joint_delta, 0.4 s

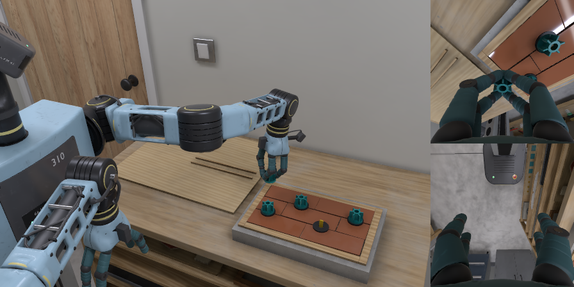R joints 92 23 -80 128 98 -98 15, 284 -21 211, 0 0 -100, 0 100 0, 112, tips 19 -66 131, 19 66 131, -19 66 131, -19 -66 131. L joints 98 -6 104 89 -104 -83 58, 395 503 124, -12 -9 -99, 74 -67 -3, 0, tips 19 9 130, 19 -6 130, -19 -6 130, -19 7 130. Torso joints 746. Base. Camera 770 -417 832, -44 73 -52, 88 47 -7

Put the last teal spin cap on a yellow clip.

R500500501500501500500500 L486469513341546472990500t500493497i500511495m500515492r500485492 B500500500
